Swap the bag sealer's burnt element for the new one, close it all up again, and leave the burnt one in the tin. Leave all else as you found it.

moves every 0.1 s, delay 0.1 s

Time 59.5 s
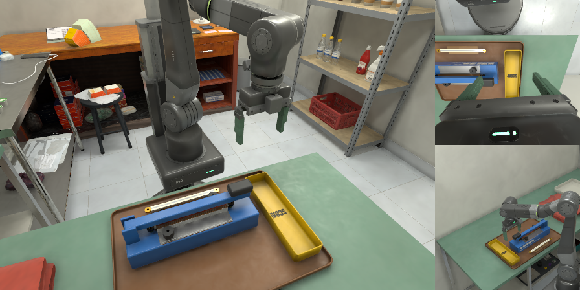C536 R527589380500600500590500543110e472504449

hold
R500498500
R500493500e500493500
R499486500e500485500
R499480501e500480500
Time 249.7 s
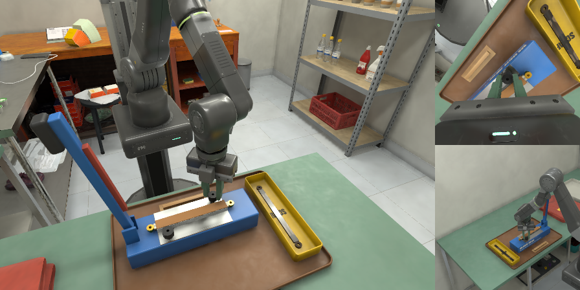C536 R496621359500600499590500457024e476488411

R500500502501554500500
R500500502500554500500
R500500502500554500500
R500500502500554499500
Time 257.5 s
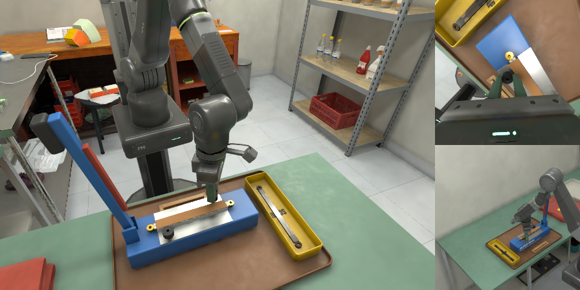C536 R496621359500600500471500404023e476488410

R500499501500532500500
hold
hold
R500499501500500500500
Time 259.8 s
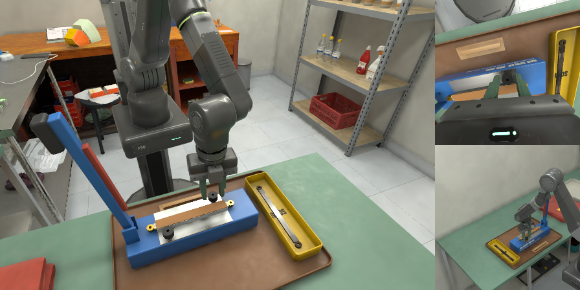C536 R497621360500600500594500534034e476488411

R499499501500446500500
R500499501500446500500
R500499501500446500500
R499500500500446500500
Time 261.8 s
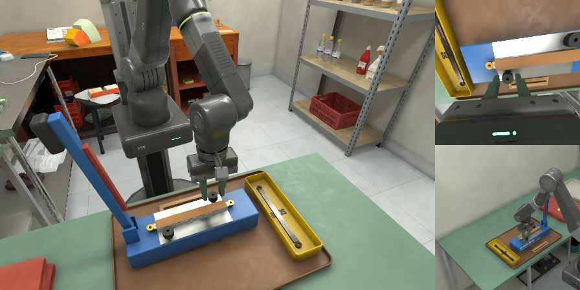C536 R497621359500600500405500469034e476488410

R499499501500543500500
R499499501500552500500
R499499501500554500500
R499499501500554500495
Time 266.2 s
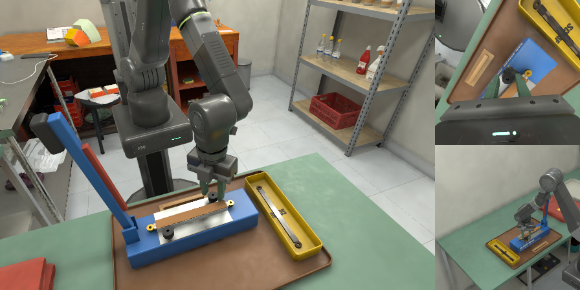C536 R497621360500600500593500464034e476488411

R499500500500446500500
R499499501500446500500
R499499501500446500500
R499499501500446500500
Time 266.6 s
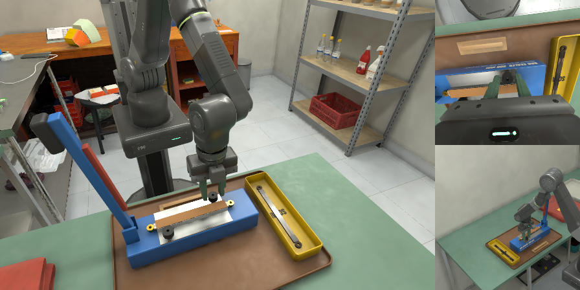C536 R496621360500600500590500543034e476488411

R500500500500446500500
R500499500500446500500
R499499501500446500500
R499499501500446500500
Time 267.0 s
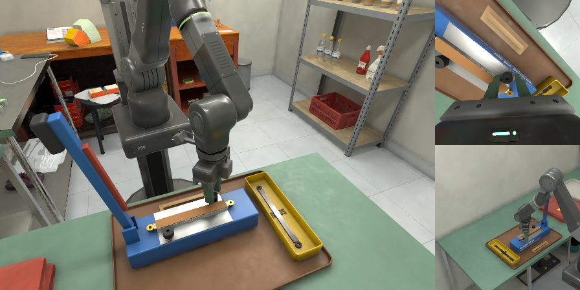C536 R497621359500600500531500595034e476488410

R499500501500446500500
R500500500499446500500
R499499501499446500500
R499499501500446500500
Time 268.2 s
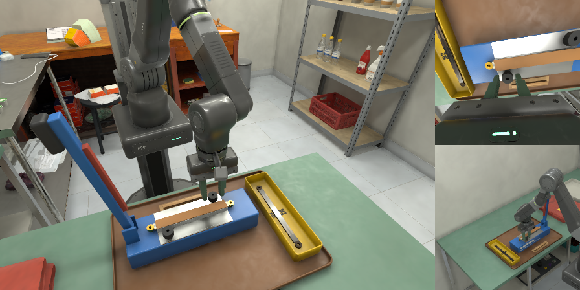C536 R497621359500600500405500469034e476488411

hold
R499499501500502499482
R499499501500507499500
R499499501500525500500
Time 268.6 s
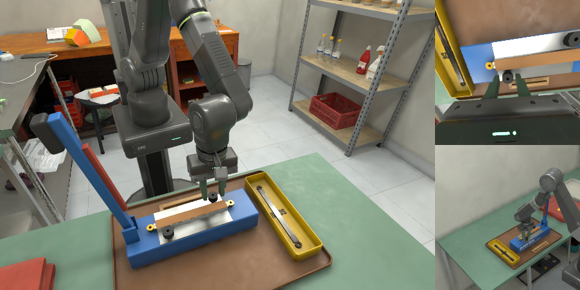C536 R497621360500600500404500471034e476488410

R499500501500543500500
R499500500500552500500
R499500500500554500500
R499500501500554500500
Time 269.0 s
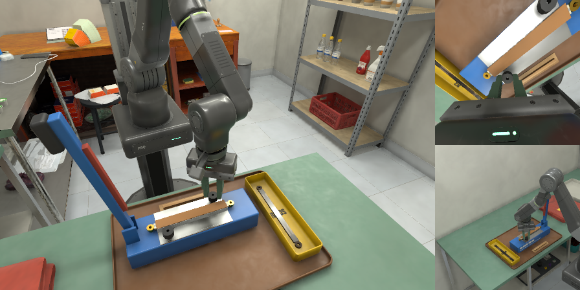C536 R497621360500600500406500533023e476488411

R499500501500554500490
R499500501500554500500
R499499501500554500500
R499499501500554500500
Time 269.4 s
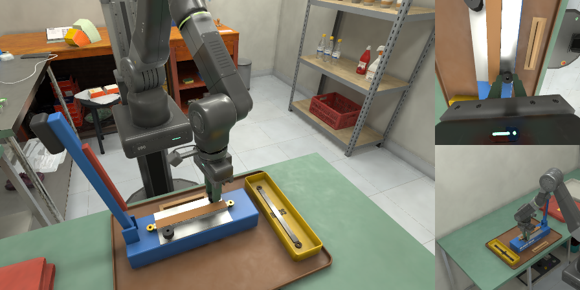C536 R497621359500600500459500591023e476488411

R499499501500554500500
R498499501500554500500
R498499501500554500500
R498499502500554500500
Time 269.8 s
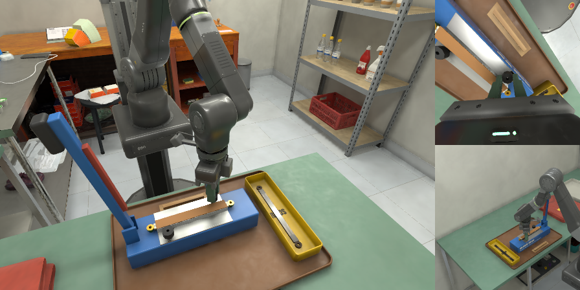C536 R497621359500600499538501593023e476488411

R499499502500554500500
R499499502500554500500
R499499502500554500500
R499499502500554500500
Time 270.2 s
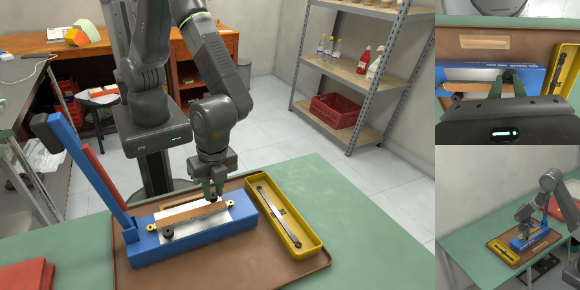C536 R497621359500600500593501536023e476488411

R499499502500555499500
R499499502500555499500
R499499502500554499500
R500499502500554499500
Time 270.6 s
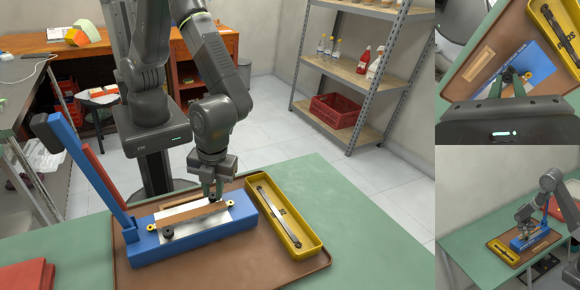C536 R496621359499600500590500457023e476488410

R500499502500554499500
R500499502500554499500
R500499502500555499500
R500499502500555500500
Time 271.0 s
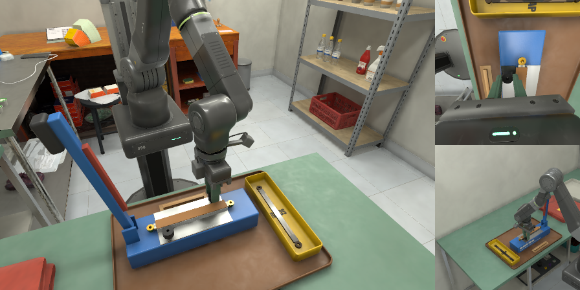C536 R496621359500600500532500405023e476488410

R500499501500484500500
hold
hold
hold
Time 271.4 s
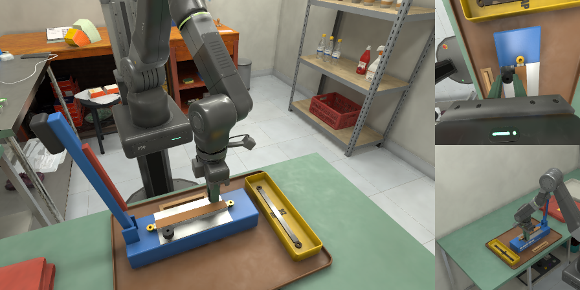C536 R496621359500600500534500406023e476488410

hold
R499499501500498500533
hold
R499499501500499500500
hold
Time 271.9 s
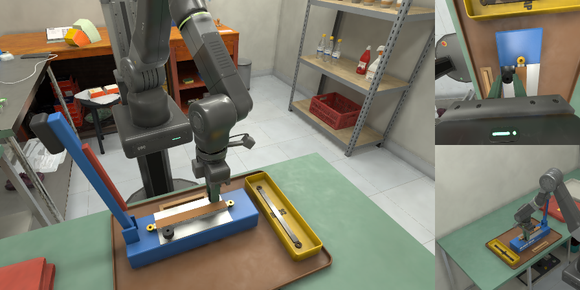C536 R496621359500600500535500406023e476488410

hold
hold
hold
hold
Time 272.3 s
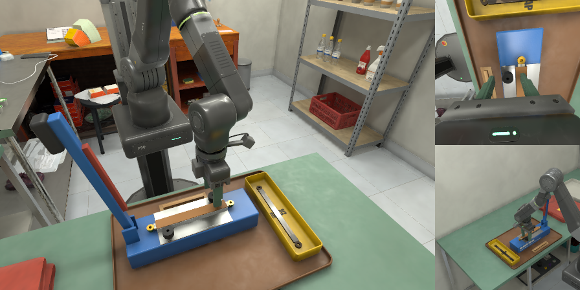C536 R496621359500600500536500407056e476488411

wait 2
R499487500
R499473500
R495460497500500499500
R490452494
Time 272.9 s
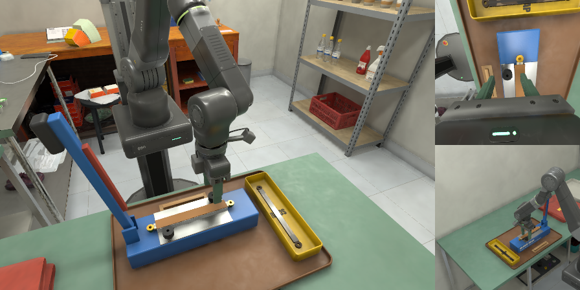C536 R496616359500600500536500407056e473485413

R485449490501500498500
R484449488
R482450488501500498500
R482450488501500498500
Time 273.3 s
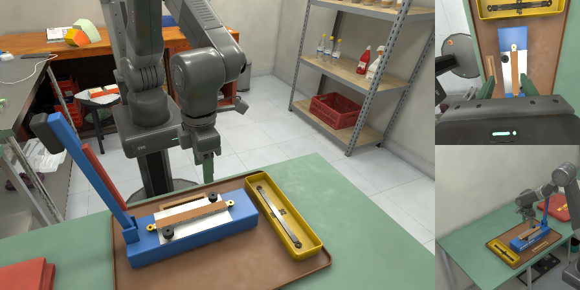C536 R491595355502600501536500407056e463478422

R482449488501500498500
R482449488501500498500
R482450488501500498500
R481451487501500498500
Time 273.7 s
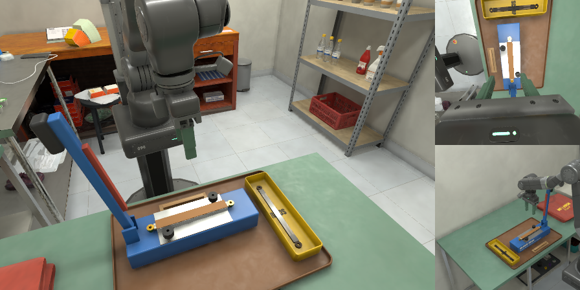C536 R483573350506600502536500407056e454474428

R478453487502500496500
R474456486503500494500
R469462484504500490500
R464468483505500487500
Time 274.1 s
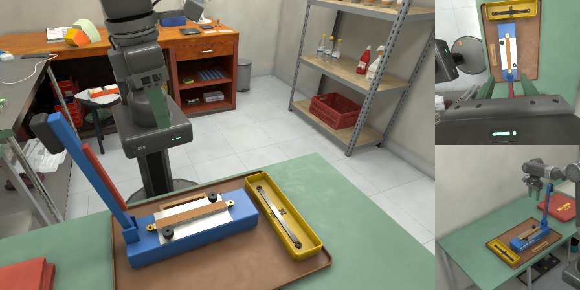C536 R474552344512599505536500407056e448473430

R459476482506500484500
R457482482507499482500
R456488483508500481500
R458491484507500481500
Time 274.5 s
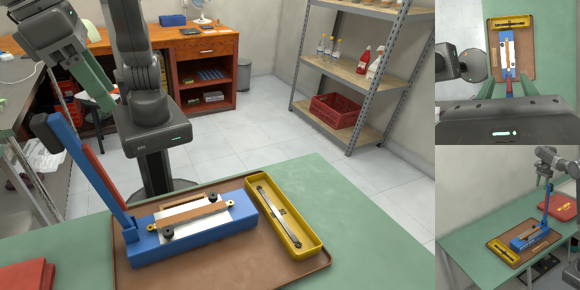C536 R457541336535593513537500407056e441475421

R466494488506500485500
R476495493504500489500
R489497497502500494500
hold
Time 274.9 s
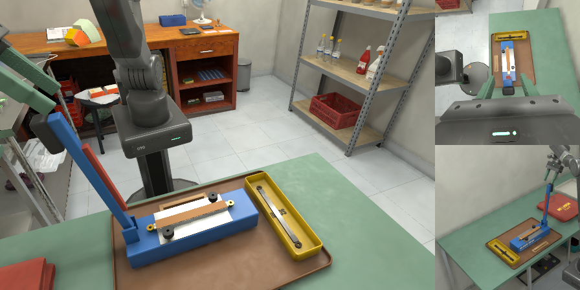C536 R441538330555581521536499407056e431480409

R501500502
hold
hold
hold
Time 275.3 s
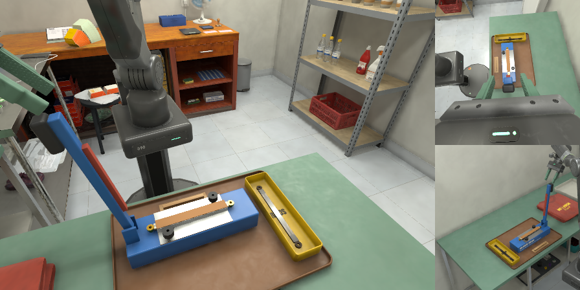C536 R440538330556580521536499407056e431481408

hold
hold
R501499502
R502499503
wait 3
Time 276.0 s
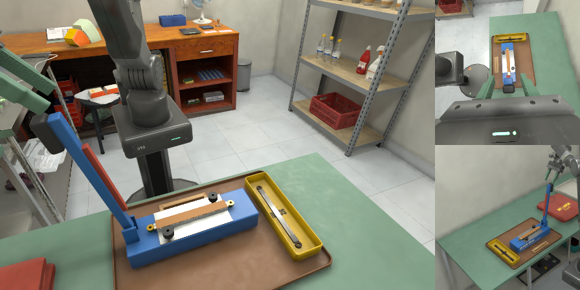C536 R441538330556580521536499407056e431481408

R497505500501500498500
R493513499502500495500
R489521497503500492500
R488524497503500491500
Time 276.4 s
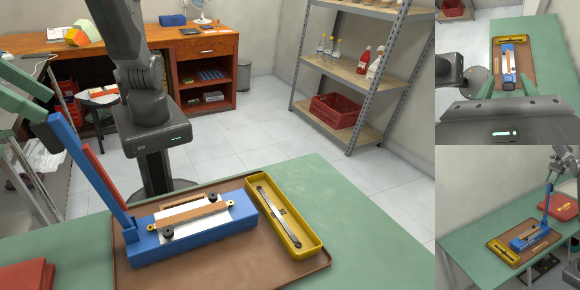C536 R439542329560576523536499407056e429482406

R494523499503500493500
R502520502502500495500
R507514505
R507509505
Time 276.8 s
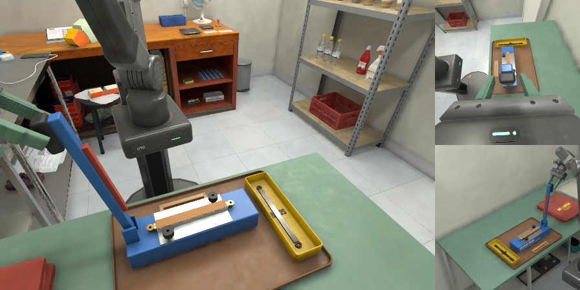C536 R437552329568569526536499407056e425486400

R505504504
hold
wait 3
R501499501500500500469
hold
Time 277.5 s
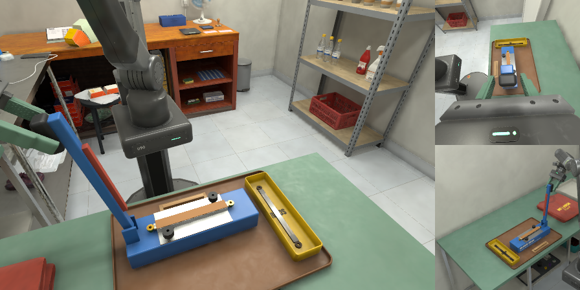C536 R438554329567569526536499407056e426486400

hold
R500499502
hold
hold
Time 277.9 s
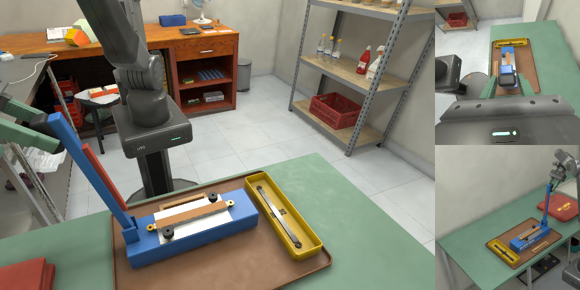C536 R438554329567569526536499407035e426486400

hold
hold
R500499502500500500491
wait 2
R505498504499500502500
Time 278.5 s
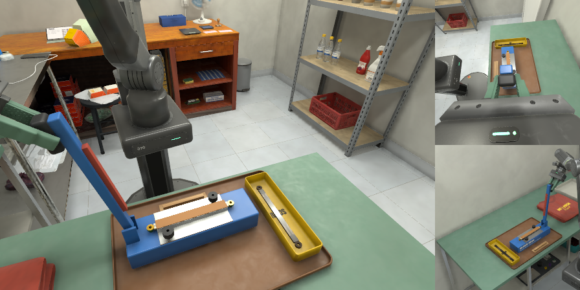C536 R438554329567569526536500407032e426486400

R510497506498500504500
R519496509496500508500
R526496512495500511500
R536498516493499515500
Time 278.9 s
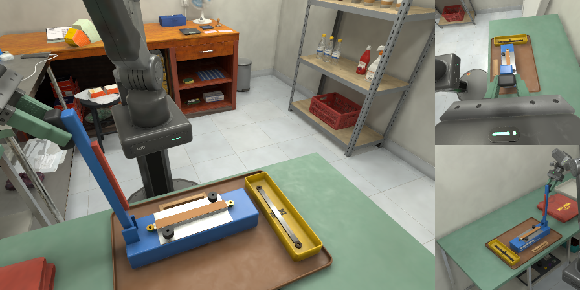C536 R444553331561576523535500406032e429483404

R543500519492499518500
R547504520492499519500
R547508520493499519500
R546512519493499519500
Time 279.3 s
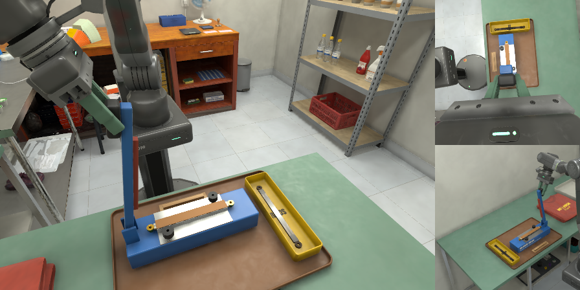C536 R462553338536592513535500406032e441476419

R544516519493499519500
R543521519493499519500
R541524518493499519500
R539528517493499519500
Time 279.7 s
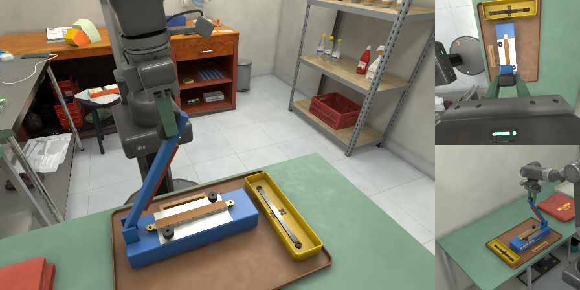C536 R481561345505600502535500406032e451473428

R536531516493499519500
R533535515493499519500
R531537514493499519500
R527540512494499519500
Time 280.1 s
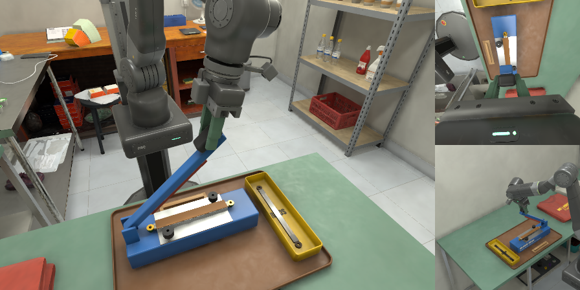C536 R496574351475596490535500406032e465477427

R524543511494499519500
R520545510493499519500
R517546508494499519500
R512545506494499518500
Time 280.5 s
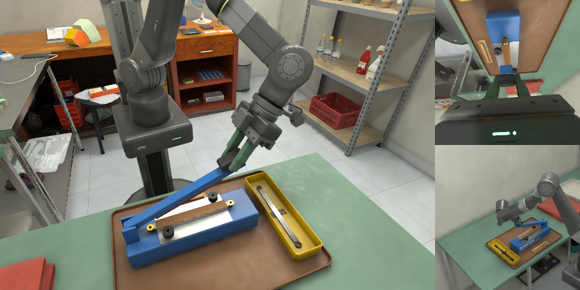C536 R507593355446582480535500406032e486487422

R508542505495499516500
R504534503496499513500
R502527502497499510500
R500519501499499506500
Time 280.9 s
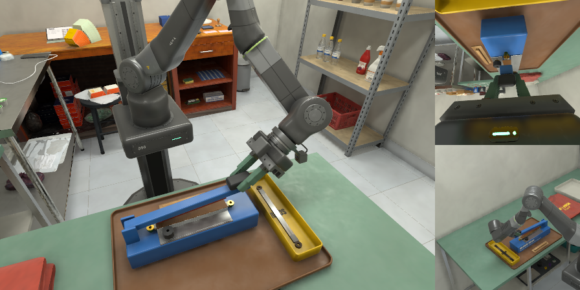C536 R511609356428564473535500406032e505504417

R499513501499499504500
R498512501500500503500
R498513501500500504500
R498512501
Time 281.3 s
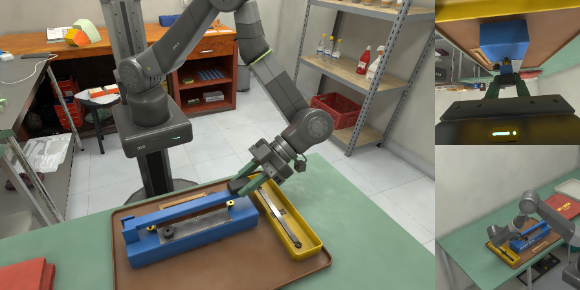C536 R511613357424559471535500406032e510510415

R498505501
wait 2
R498504501501499499540
R498504501502499498540
R498503501502500498540
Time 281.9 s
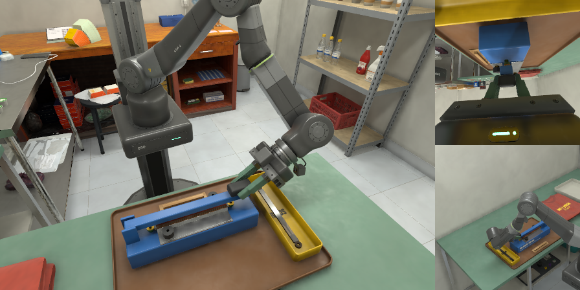C536 R511614357423557471535500406032e511512415

R498502501502500498540
R499498500501499498526
hold
R498498500
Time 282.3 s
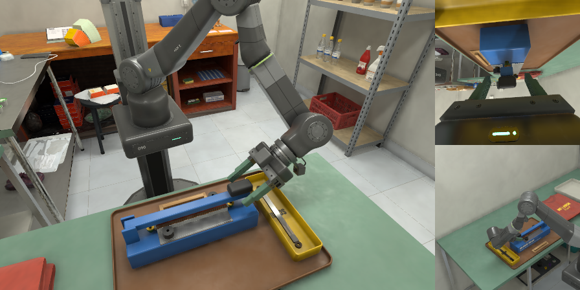C536 R511615357425559471536501407075e511512415

R500497501
R508490504500500499500
R516482507501500497500
R522471509503500491500
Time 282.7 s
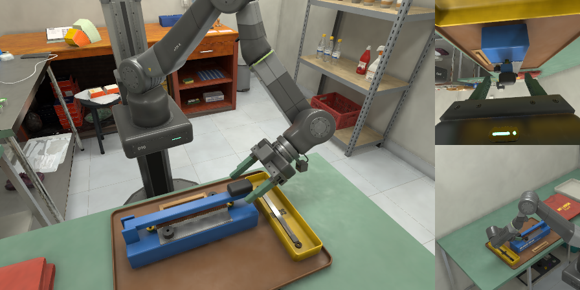C536 R514612358425560472536501407075e511511416

R523463510506500485500
R519461509508500481500
R513464506509500479500
R509472504507500482500
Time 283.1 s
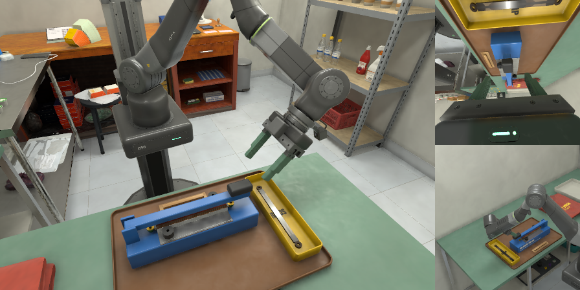C536 R523597361441578478536501407075e503499422

R506480503505501487500
R504490502503501493500
hold
hold
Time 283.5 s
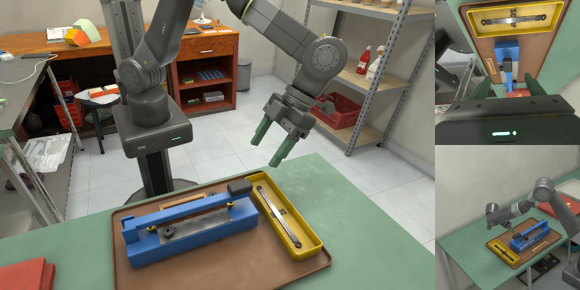C536 R526590362455588484536501407075e494491425

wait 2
R498499500
R496499500
R496499500
R497499500
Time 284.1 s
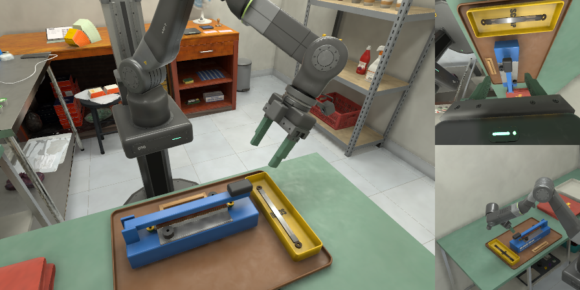C536 R525590362455588484536501407075e493491425

hold
hold
hold
hold
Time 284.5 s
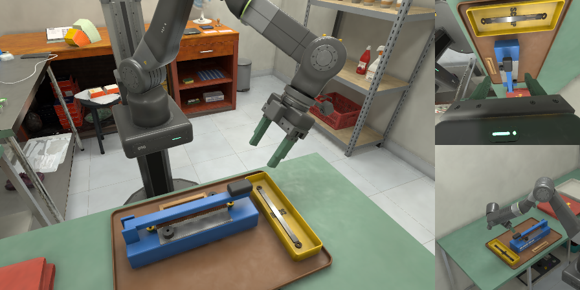C536 R525590362455588484536501407075e493491425

hold
hold
hold
hold
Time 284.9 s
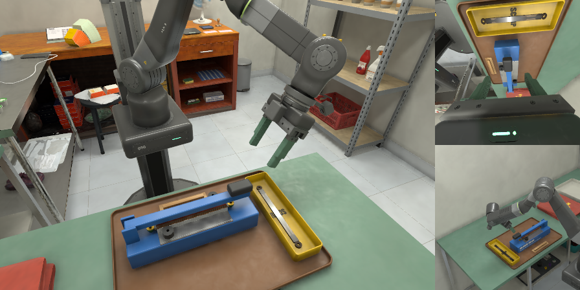C536 R525590362455588484536501407075e493491425

done
